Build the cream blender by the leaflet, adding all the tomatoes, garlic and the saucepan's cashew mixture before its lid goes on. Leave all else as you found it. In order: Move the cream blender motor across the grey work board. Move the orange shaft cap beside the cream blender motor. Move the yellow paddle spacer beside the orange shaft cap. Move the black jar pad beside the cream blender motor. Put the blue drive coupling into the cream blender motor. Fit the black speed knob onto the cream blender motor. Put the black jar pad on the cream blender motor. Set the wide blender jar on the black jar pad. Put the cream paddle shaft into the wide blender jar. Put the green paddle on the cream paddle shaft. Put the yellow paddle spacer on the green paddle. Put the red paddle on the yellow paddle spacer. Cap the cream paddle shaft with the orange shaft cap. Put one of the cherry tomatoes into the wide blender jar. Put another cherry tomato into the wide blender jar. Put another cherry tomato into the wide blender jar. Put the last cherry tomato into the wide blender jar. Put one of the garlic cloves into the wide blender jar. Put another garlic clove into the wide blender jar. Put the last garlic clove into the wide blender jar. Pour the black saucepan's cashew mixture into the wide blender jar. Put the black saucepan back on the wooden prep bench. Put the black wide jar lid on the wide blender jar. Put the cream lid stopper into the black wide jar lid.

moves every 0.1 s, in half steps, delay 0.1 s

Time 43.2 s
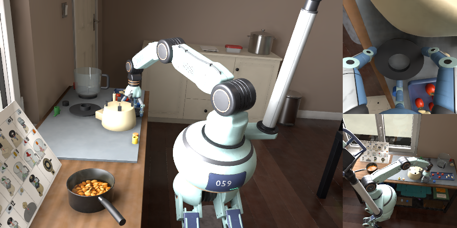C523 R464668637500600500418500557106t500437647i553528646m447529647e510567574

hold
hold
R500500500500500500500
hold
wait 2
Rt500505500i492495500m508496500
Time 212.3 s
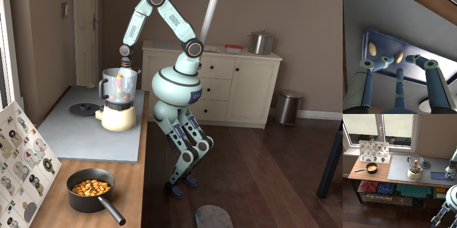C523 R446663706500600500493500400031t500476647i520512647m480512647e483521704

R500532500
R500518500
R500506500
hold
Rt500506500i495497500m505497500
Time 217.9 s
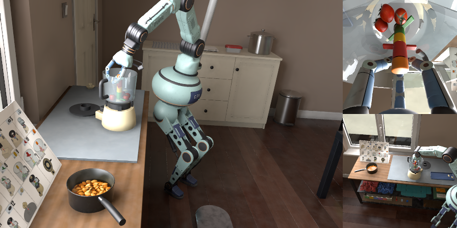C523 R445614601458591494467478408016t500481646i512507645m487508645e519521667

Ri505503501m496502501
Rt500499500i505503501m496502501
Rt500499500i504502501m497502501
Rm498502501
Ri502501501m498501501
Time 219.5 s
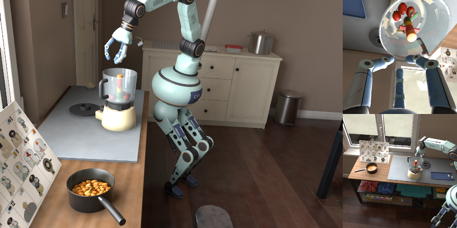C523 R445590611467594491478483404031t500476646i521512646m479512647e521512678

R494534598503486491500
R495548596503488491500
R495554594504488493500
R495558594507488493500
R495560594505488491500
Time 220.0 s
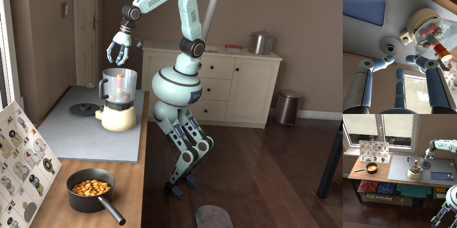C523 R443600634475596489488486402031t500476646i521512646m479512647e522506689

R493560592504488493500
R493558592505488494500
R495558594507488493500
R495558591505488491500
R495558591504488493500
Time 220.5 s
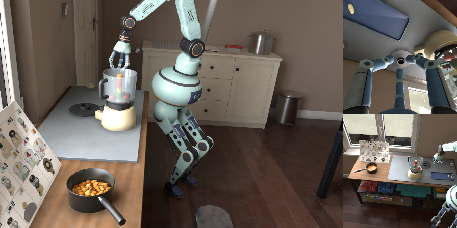C523 R442617662484598491500491400031t500476646i521512646m479512647e517505695

R495560594505488494500
R496560592507488493500
R495558591507488493500
R495558591507488496500
R496560592507488496500
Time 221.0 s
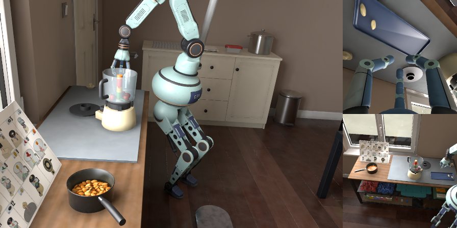C523 R441632684491599493510494401031t500476646i521512646m479512647e505507701

R496562589505488494500
R495564585505490494500
R496566575507490496500
R498564561507488496500
R499552537507490496500
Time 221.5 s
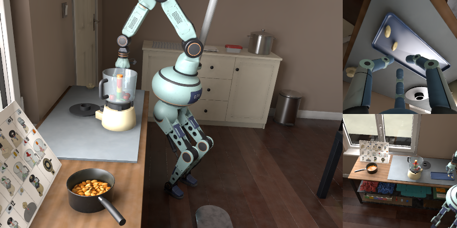C523 R440651709498600497522498402031t500476646i521512646m479512647e490514709

R498538517506494497500
R500520506503496500500
R501506501
hold
hold
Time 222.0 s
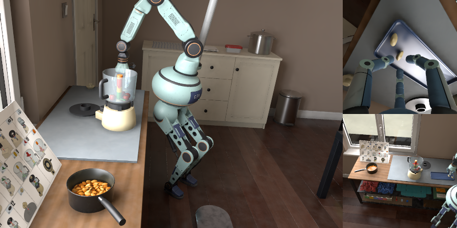C523 R439658713499600500526500404031t500476646i521512646m479512647e483520710

hold
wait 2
R497512497501498499500
R496526496
R496536496
R497538497
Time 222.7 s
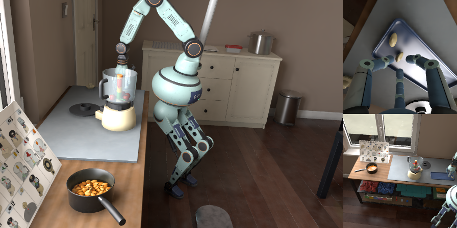C523 R439660712500600501527501404031t500476646i521512646m479512647e481522710

R500534500
R500528500
R500516500
hold
Rt500511500i491495500m509495500
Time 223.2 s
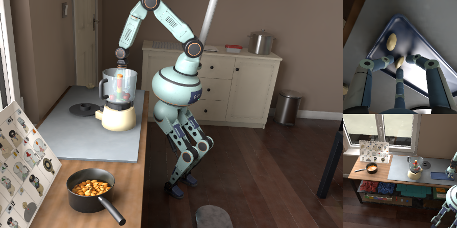C523 R439668712500600500527500404031t500476646i520512646m479512646e476527709

Rt500502499i497498499m503498499
Rt500506498i493496497m508495497
Rt500508497i489494495m511493495
hold
Rt500507498m508495497
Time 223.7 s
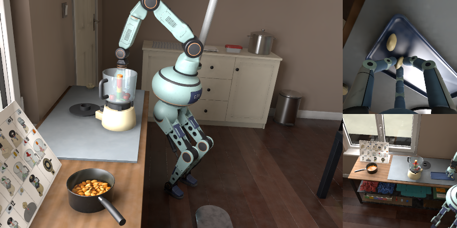C523 R439668712500600501527501404015t500484645i513508644m487507645e476527709

R501502499499498499500t500507497i494496497
hold
Ri495496498
hold
R500494500500502500500
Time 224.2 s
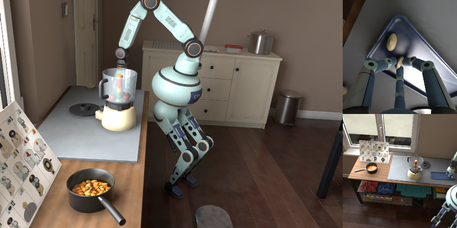C523 R439668712500600500528500404013t500484645i511508644m487507645e476527709

R500476500
R501452493497506503500
R503430479495512506500
R503418459492514506500i496495497m507494496
R503416440492514506500
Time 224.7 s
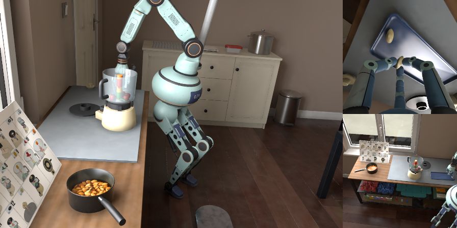C523 R439658710498600498523499403013t500484645i511507645m488508645e483520709

R503420429495514506500
R504426419495512506500
R504432416495510506500
R504436414496510504500
R505438412496510504500
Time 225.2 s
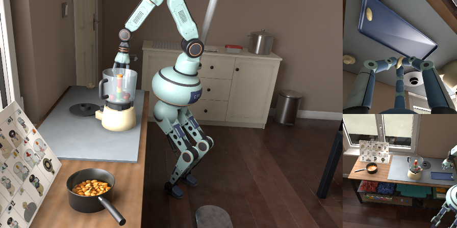C523 R440636688490599494511495401013t500484645i512507645m488507645e501509702

R507440408495510506500
R505442409495510506500m506493496
R505442409493512504500
R505442409495512506500
R505442406495512506500
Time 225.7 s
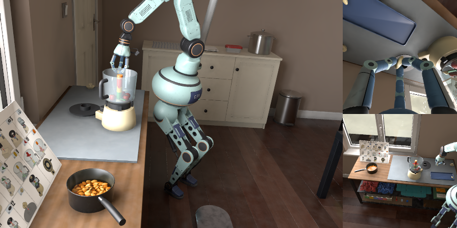C523 R441621666485599492502492400013t500484646i512507645m488507645e514505696

R505442406495512506500
R505442409496512507500
R505442409496512507500
R507442411496512507500
R505444409496510507500
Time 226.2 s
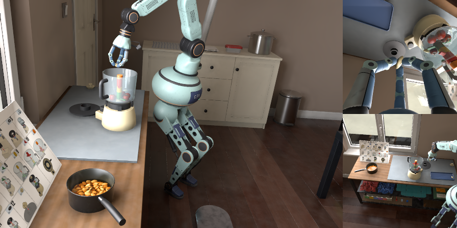C523 R443604639477597491489488401013t500484646i512507645m488507645e521505691

R505446406495510506500
R506452405496512507500
R506462402496514510500
R506480402496516510500
R507510416496518510500
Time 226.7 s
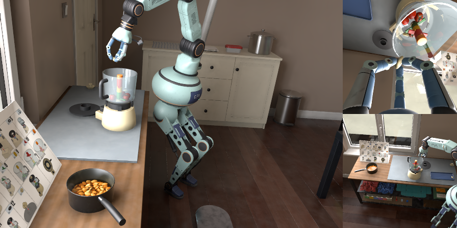C523 R445591613468594491479484404013t500484646i512507645m488507645e522510682

R505540439495518512500t500508496i497496497m505493496
R503566462496516513500
R501580482497512509500
R501578493t500507497i499497499m504495497
R500566500t500506497i500498500m503496498
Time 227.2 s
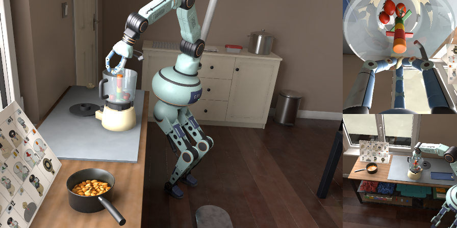C523 R445605601459591494467479408013t500484645i512507644m487506645e520518670

R500548503i501498500m502496498
R501532501
hold
hold
hold
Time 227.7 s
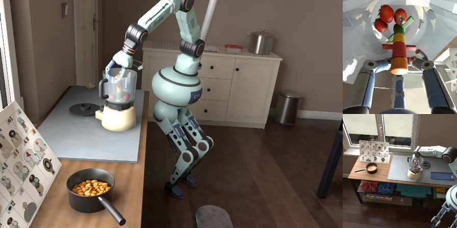C523 R445614601459591494467479408014t500484645i512507644m487507645e519521667

R499500501t500503499i500499500m501498499
Rt500500501i500500501m501500500
R500500500t500498500i502501500m498501500
Rt500496500i504502500m496502500
hold
Rt500497500i503502500m496502500
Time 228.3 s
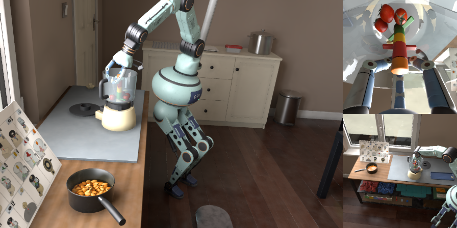C523 R445614601459591494467479408018t500482646i514508645m486508645e519521667

Rt500497500i503502501m497502501
Ri504502501m497502501
hold
Rt500499501i503501501m498501501
hold
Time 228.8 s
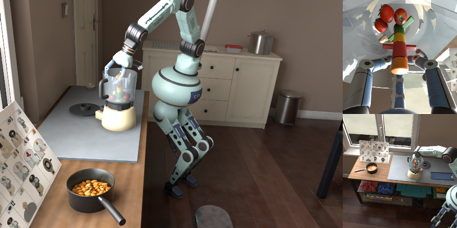C523 R445614601459591494467479408028t500477646i519511646m481511646e519521667

Ri501501501
hold
hold
R500484500
R500462500t500495500i504502500m496503500
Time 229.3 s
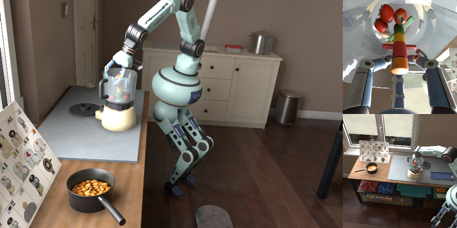C523 R445614601459591494467479408031t500477647i521512647m480511647e519521667

R500436500
R499418501501502499500i503502500
R499412513503508494500m498501500
R500416530501514490500
R499444557501516487500
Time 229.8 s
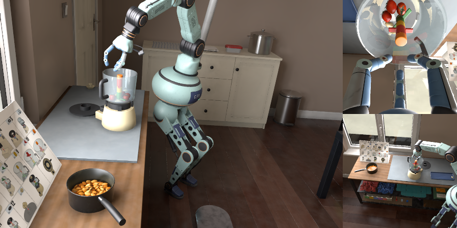C523 R445595603461592496463480409040t500472647i524514647m476514647e521517672

R499476578501516487500
R499506592500516489500
R498528596501514490500
R499542598503512491500
R501548593501510493500
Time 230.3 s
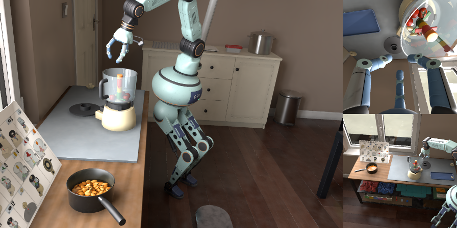C523 R445594626470596501449485415040t500472647i524514647m476514647e522509682

R499552592500510494500
R499554595500510492500
R501554593500510492500
R499554592500512492500
R499554592501512493500
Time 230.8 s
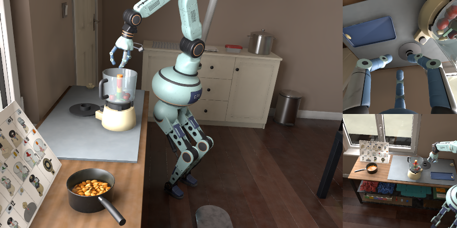C523 R445608651477597502440488421040t500472647i524514647m476514647e523505691

R499554592501510493500
R499552592500510492500
R499552592498510493500
R499554595498510493500
R501556593500512492500
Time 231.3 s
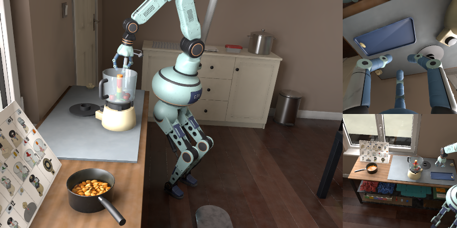C523 R445623676485599503432492427040t500472647i524514647m476514647e517504697

R499554592500512492500
R499554592500510494500
R501554593500510494500
R501554593498510493500
R499556589498510493500
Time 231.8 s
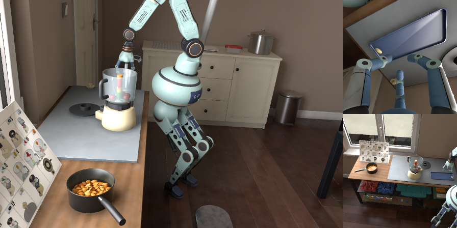C523 R445638701492600502425496434040t500472647i524514647m476514647e505507704

R500562588500510494500
R500562576500508494500
R499562562500510494500
R500552538500510494500
R499536516498506496500
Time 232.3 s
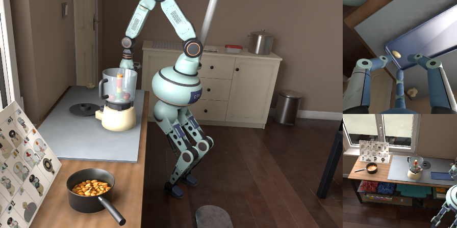C523 R445654721499600501419499441040t500472647i524514647m476514647e488514715

R500520506
hold
hold
hold
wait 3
R500512500500502500500
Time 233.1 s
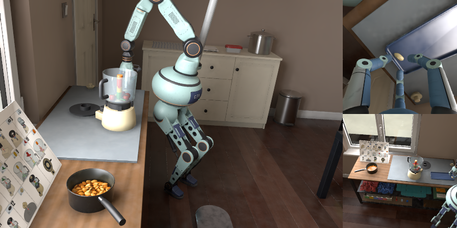C523 R445658722500600500418500443040t500472647i524514647m476514647e484518716

R499524499
R497534500
R499538501
R500534500
R501526499
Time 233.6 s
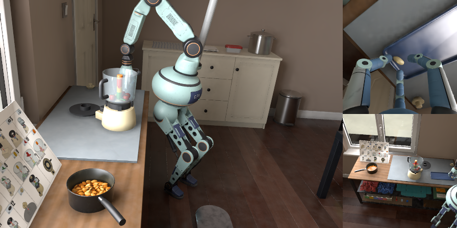C523 R445664722500600500418500443040t500472647i524514647m476514647e479522716

R500514500
hold
hold
Rt500512500i490494500m510494500
hold
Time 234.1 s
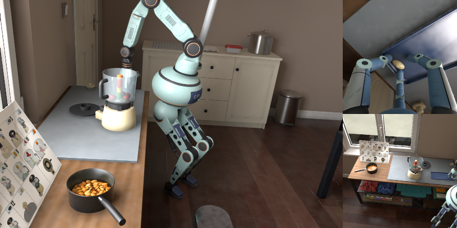C523 R445667722500600500418500443040t500472647i524514646m476514647e476524716

Rt500513500i490494500m511494500
R500504500t500503499i497498499m503498499
Rt500505498i494496497m507496497
Rt500507496i490494494m510494494
Rt500508497i489494495m511494495
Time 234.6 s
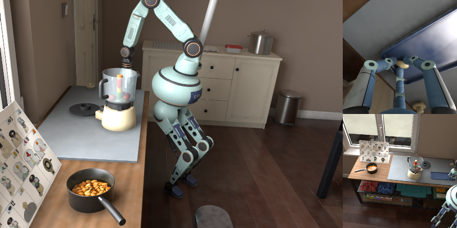C523 R445668722500600500418500443017t500484646i515508646m485508646e476524716

Ri490496495
Ri491497496
hold
hold
R500484500
R500462494501498501500
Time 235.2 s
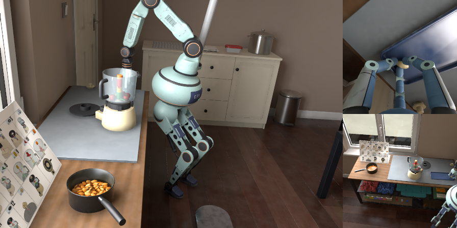C523 R445668722500600500418500443014t500486646i514507645m486508646e476525716

R501440476502494504500i492497496
R501426452503488508500t500501499
R500424429503488508500
R500428415502490507500
R499434407502490504500
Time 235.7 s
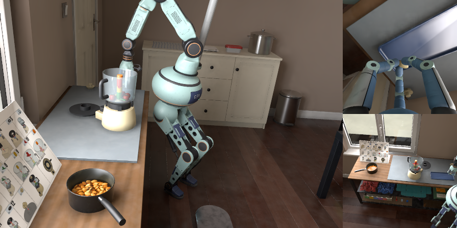C523 R445652713495600502422497438009t500490644i513505645m487505645e490514710

R501438405502490504500
R501440405502490507500
R499438404500490508500i491498496
R501440405502490507500m509498495
R501440405502488507500
